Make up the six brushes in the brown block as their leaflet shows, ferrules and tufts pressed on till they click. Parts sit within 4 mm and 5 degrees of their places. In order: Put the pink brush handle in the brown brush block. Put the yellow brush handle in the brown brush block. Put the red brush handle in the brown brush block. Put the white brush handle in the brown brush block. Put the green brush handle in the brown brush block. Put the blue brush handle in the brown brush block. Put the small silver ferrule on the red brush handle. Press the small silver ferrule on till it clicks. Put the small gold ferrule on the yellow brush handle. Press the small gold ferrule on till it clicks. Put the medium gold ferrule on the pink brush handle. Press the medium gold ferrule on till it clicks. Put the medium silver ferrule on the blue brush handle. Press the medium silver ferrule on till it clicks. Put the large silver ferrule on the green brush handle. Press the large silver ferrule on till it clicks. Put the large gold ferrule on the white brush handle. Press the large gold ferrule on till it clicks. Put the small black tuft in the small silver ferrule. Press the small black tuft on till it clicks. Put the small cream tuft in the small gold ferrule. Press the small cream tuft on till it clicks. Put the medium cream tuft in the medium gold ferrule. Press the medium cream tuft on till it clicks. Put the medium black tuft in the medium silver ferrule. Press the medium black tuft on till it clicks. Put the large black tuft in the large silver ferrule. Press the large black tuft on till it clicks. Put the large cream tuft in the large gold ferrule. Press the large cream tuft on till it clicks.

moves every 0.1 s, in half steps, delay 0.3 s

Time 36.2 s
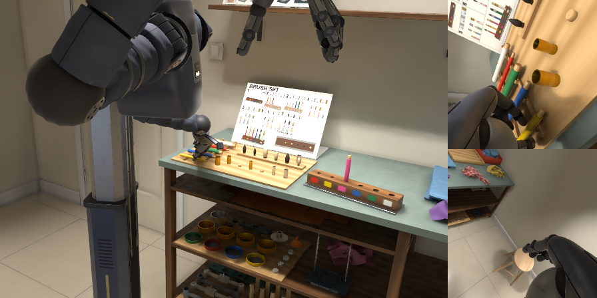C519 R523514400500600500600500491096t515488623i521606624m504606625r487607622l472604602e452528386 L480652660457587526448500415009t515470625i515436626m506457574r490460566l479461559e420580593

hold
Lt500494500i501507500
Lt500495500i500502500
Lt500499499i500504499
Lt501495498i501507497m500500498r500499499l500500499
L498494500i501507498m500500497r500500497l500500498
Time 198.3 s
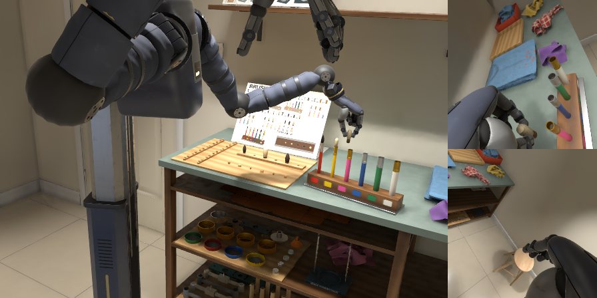C519 R523514400500600500600500491096t515488623i521606624m504606625r487607622l472604602e452528386 L615605604501600499401501513003t515466624i516440625m506455567r491459559l479460554e516586615

hold
hold
hold
L500510502
L498518502
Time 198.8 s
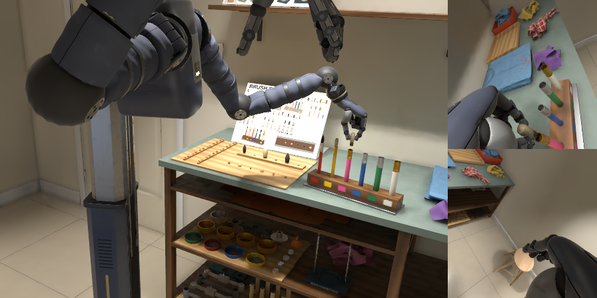C519 R523514400500600500600500491096t515488623i521606624m504606625r487607622l472604602e452528386 L615606599501600499401501514003t516466624i516440625m506455567r490459559l479459554e518586612

L498518500
L500514500
L500512500
L500514500502500500500
L500516500
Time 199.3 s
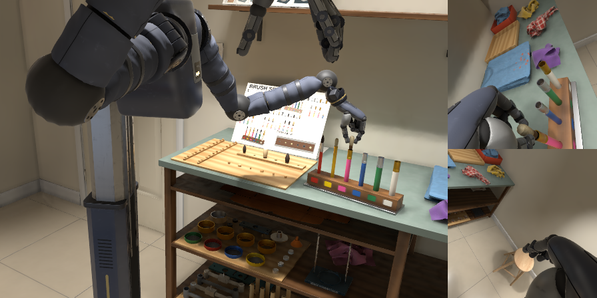C519 R523514400500600500600500491096t515488623i521606624m504606625r487607622l472604602e452528386 L615609599501600499401501514003t516466624i516440625m506455567r490459559l478459554e517587612

L500516500
L500510500
hold
hold
Lt500497499i500502499
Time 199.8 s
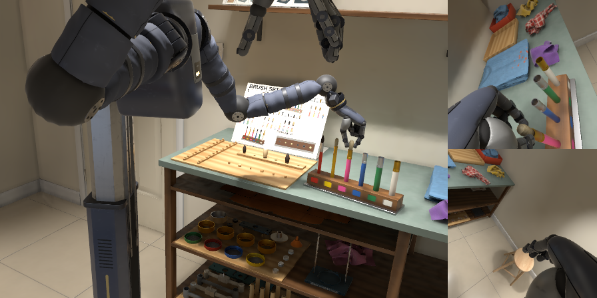C519 R523514400500600500600500491096t515488623i521606624m504606625r487607622l472604602e452528386 L615613599501600499401501514003t516466624i516440625m506455567r490459559l478459554e516588611

L500500500t501500500i500500501
Lt500502500i500499500
L498500500500500498500t500503500i500498500
L496502498t500504500i500496499
L494502498500500498500t500508500i500492500m500500502r500500502l500500501
L494500496500500496500t499514500i499486500r500500503l500500502
L494500496i499488500m500500502r500500504l500500503
L492502496498500496500m500500502
